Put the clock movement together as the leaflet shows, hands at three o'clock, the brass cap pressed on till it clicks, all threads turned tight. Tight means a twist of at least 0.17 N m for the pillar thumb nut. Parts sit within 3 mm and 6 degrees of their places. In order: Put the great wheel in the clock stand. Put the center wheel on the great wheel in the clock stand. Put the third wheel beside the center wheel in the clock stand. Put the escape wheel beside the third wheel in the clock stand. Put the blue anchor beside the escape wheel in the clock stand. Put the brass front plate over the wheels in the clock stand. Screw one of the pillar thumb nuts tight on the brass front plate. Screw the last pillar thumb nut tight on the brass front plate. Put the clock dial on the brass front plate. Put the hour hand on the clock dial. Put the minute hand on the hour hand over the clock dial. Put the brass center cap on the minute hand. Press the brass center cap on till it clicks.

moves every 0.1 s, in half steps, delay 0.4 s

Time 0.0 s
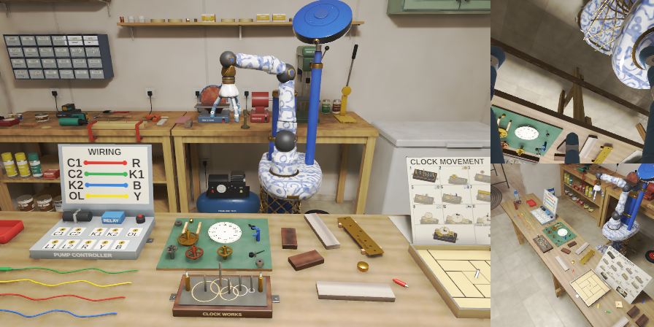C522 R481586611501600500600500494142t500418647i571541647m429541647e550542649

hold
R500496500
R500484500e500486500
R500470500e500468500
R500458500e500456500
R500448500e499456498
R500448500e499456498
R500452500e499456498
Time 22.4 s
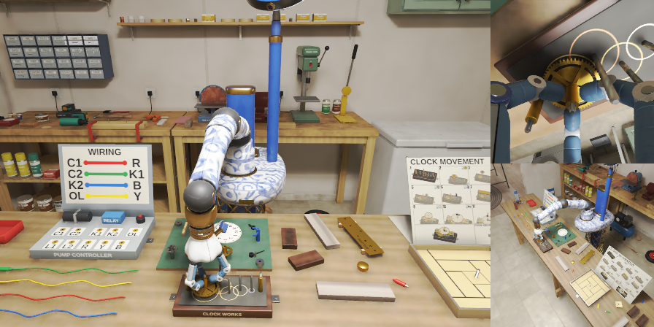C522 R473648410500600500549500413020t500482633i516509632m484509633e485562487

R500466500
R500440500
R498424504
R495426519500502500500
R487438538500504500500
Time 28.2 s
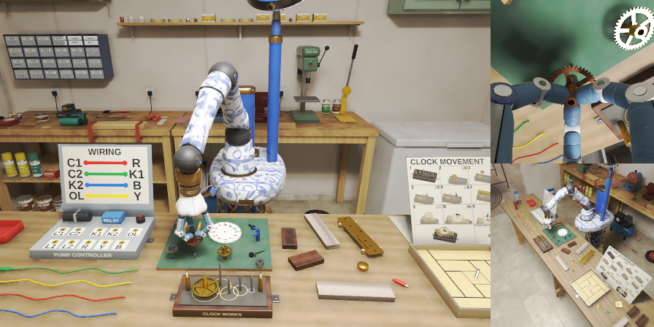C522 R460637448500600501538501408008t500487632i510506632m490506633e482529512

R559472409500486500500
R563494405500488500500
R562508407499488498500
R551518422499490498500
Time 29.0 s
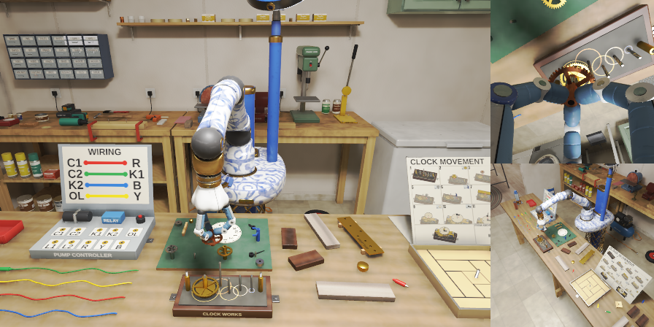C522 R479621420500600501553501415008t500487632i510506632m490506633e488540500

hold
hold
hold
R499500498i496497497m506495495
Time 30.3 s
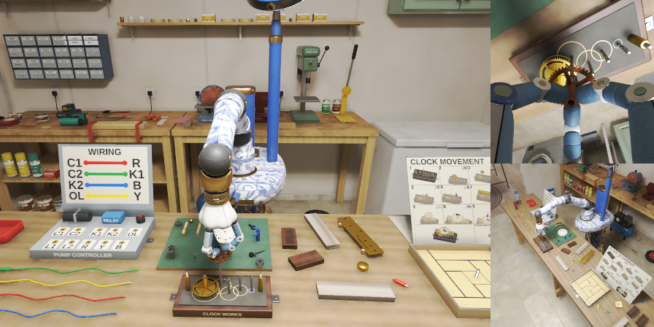C522 R482628414500600500554500416008t500487632i510505632m490505633e489549493

hold
hold
R498510501
R501522502
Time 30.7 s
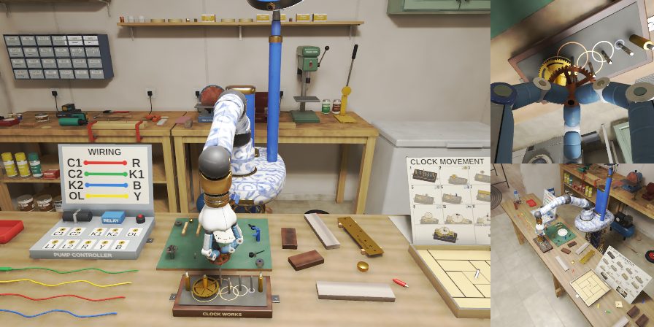C522 R482629414500600500554500416008t500487632i510505632m490505633e489549493

R501532502
R501536502
R500536500
R500536500
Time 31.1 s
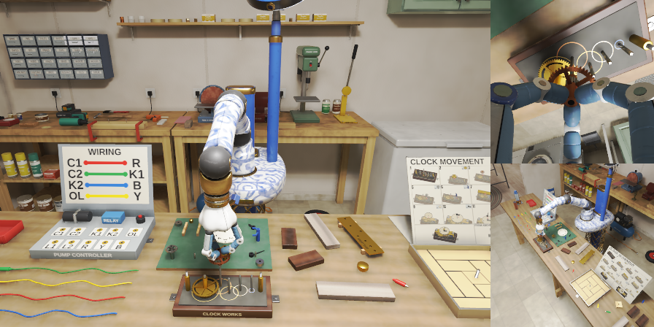C522 R482630414500600500554500416008t500487632i510505632m490505633e489549493

R500536500
R498536501
R500534500i498497498m504496496
R500530500t500504497i499498499m503496497
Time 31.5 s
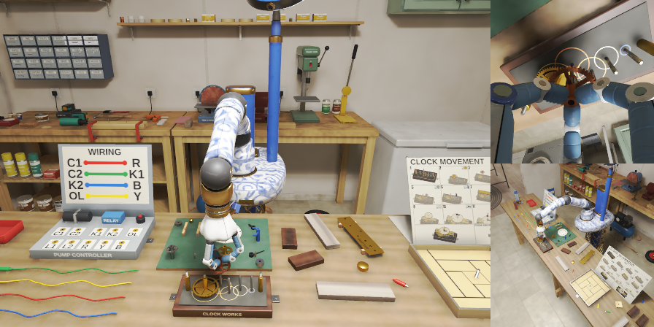C522 R482638414500600500554500416008t500487632i510505632m490505633e489552491

R500522500
R500512500i498498499
hold
hold
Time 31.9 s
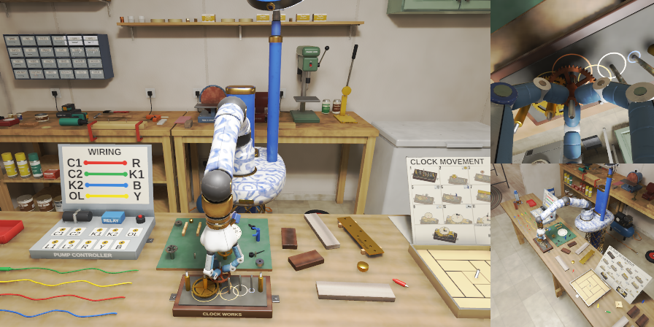C522 R482645414500600500554500416008t500487632i511505632m490505633e489554490

Rt500503498i498499499m503497498
Rt500501499i499499499m501499499
Rt500499500i501500500m499500500
Rt500499500i501501500m499501500
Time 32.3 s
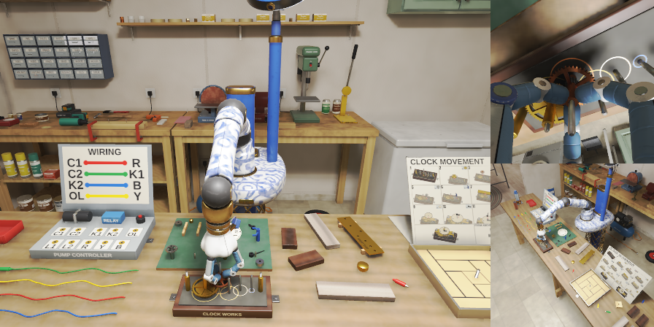C522 R482648414500600500554500416010t500486632i512506632m489506633e489556490

Rt500498500i502501500m498501500
Rt500498500i503501500m498501500
Rt500496500i504502500m496502500
Rt500497500m496502500
Ri502502500
hold
Ri500501500
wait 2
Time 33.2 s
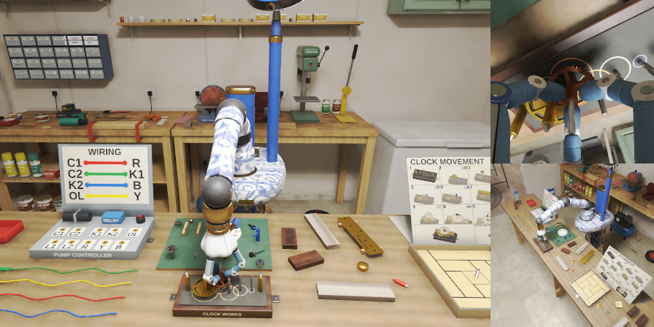C522 R482648414500600500554500416018t500482632i516508632m486508633e489556490

R498484501t500496500i503502500m497502499
R498462501
R501434502m497502500
R502418506
R502426532500508500500
R501448563500516500500
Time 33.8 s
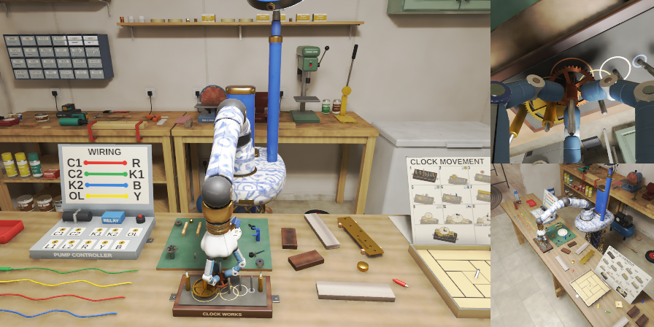C522 R482647414500600500554500416022t500481632i517509632m484509633e489555490

R503472592502528499500
R502492607502536499500
R501516613502540499500
R502536604503540500500
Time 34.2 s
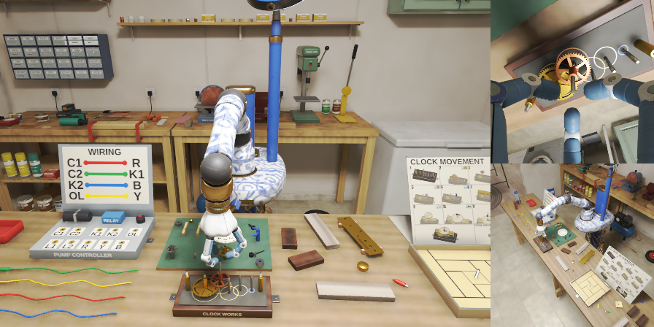C522 R482632416500600499552500415028t500478632i519511633m481511633e490547495

R500554576503532500500e516480523
R501564544503524500500
R500554520502514499500
R499536506500508500500
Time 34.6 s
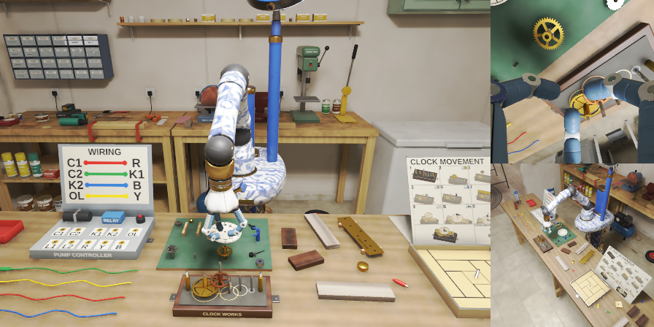C522 R483630438500600499531499405028t500478632i519511633m481511633e492530510

R498518501
hold
hold
hold
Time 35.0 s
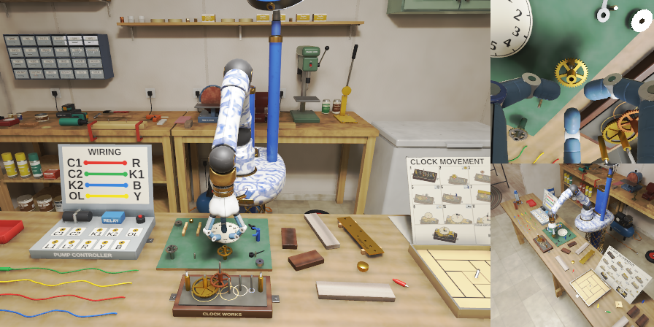C522 R484642449500600500513500401028t500478632i519511633m481511633e494528511

R502510499
R500522497
R500532497
R500534497
R500528500
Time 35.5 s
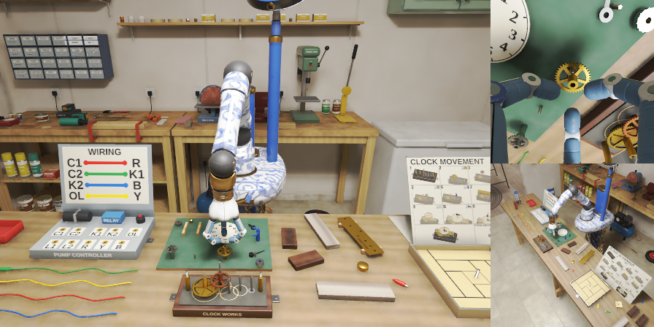C522 R483644449500600500512500401028t500478632i519511633m481511633e494529510

R500518500
R500508500
hold
hold
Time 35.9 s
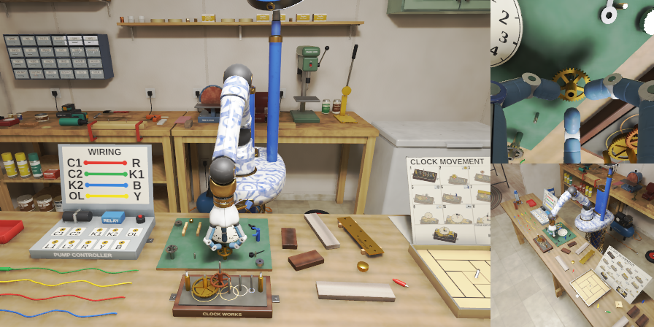C522 R484650448500600500512500401028t500478632i519511633m481511633e494532507

hold
Rt500505500i496498500m504498500
hold
Rt500505500i496498500m505497500
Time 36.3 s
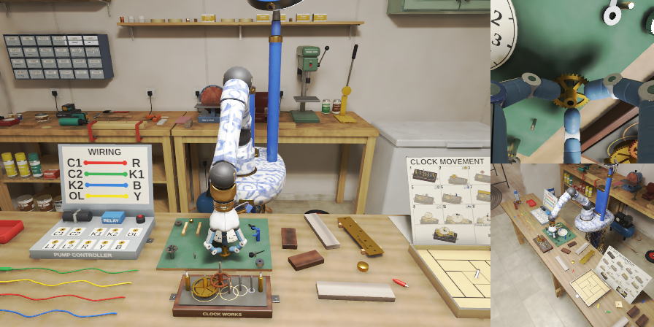C522 R484652448500600500512500401028t500478632i519511633m481511633e494533506

Rt500504500i496498500m505497500
Ri496498500m505497500
Rt500503500i496498500m505497500
Rt500504500i496497500m505497500
Rt500499500i496497500m500500499
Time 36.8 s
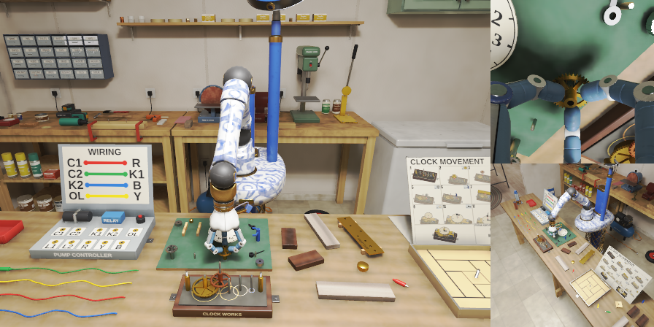C522 R484652448500600500512500401019t500483632i515509633m485509633e494533506

Ri496497500
Rt500502498i498499498m504498497
Rt500505498i498499497m506496497
Rt500504498i499500498m505497498
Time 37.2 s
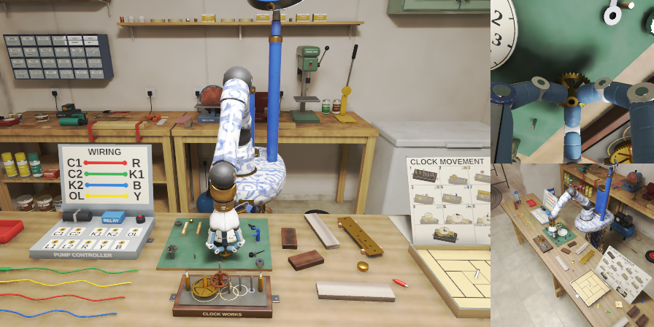C522 R484652448500600500512500401010t500486633i511506633m489506634e494533506

R500496500i498499498m504497498
R500490500
R500478500
R500466500
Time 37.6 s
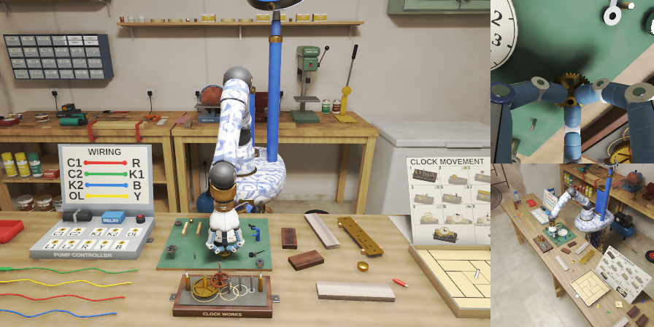C522 R484652448500600500512500401009t500486632i510506632m490506633e494533506

R500460500
R498466501t500503498i497498497m504496497
R500476500t500504498
Ri496497497m505496497
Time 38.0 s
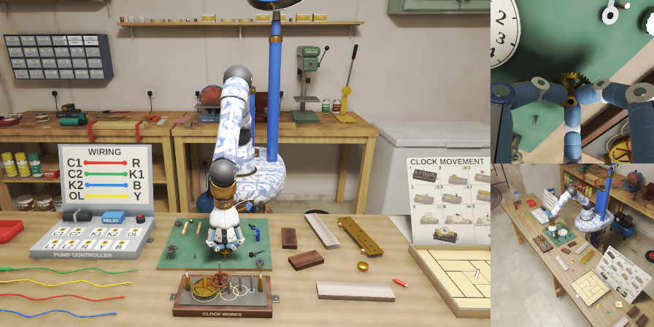C522 R484648448500600500512500401009t500486632i510506632m490506633e494531508

R500496500
hold
hold
R500486500
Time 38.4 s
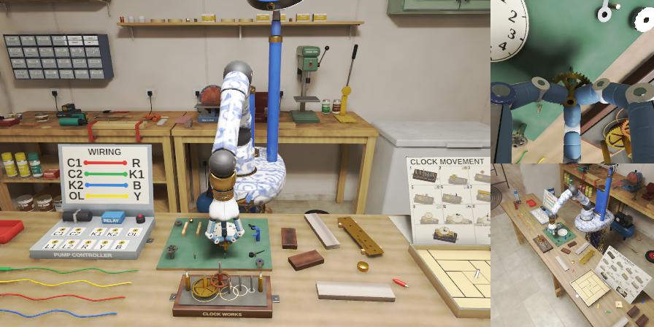C522 R484643449500600500512500401008t500486632i510506631m490506633e494529511

R500468497
R501442492502498499500
R503424480
R505416458500498500500
R507420434
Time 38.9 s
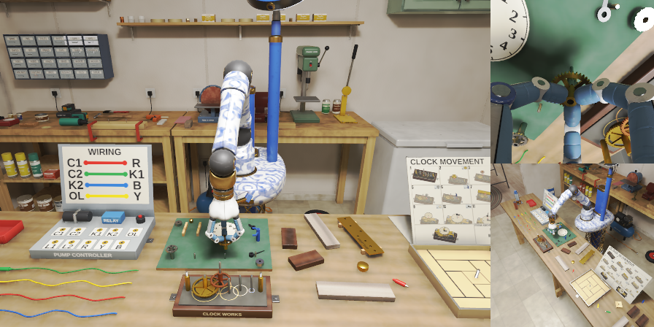C522 R483641448500600500512500401008t500486632i510506632m490506633e494528512

R510444411500498500500
R512470395500496500500
R513492386
R513508389
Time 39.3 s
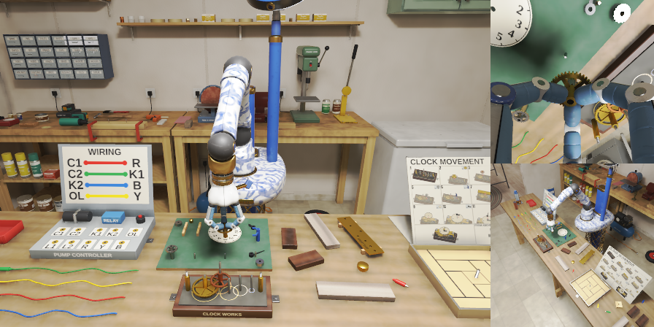C522 R484628444500600500513500401008t500486632i510506632m490506633e494526514

R511524406498498501500i497497498m504495496
R508538428
R504552459
R502558483
